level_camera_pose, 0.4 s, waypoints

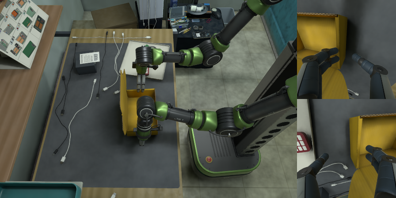R -56 1003 696, -10 97 -22, 7 -22 -97, 93, tips 0 -54 146, 12 55 148, -12 56 147. L -46 1003 399, -13 96 24, 1 24 -97, 32, tips 0 22 144, 12 -28 146, -12 -25 146. Base. Camera 1890, -1 86 51, 100 1 0
R486751424490597478507478403093t500500500i500500500m500500500 L489751350487596524501524403032t500500500i500500500m500500500 B500500500

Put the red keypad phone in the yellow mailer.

R489746439496599484547488412098t500496500i500502499m500501499 L491739342482579559508561421031t500502502i500503501m500501501
